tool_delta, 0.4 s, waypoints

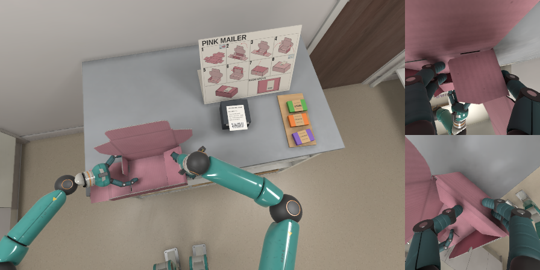R -74 913 174, -29 94 16, 73 32 -61, 42, tips 0 -26 143, 12 24 145, -12 42 147. L -292 954 170, 77 52 36, -28 -24 93, 96, tips 0 57 146, 12 -56 147, -12 -55 147. Base. Camera 1852, 1 95 31, 100 -1 0

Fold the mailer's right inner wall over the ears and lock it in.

R506494506505506491525t500477502i500519502m500501500 L511494507499501502502t500498501i500492500m500500500 B501500500
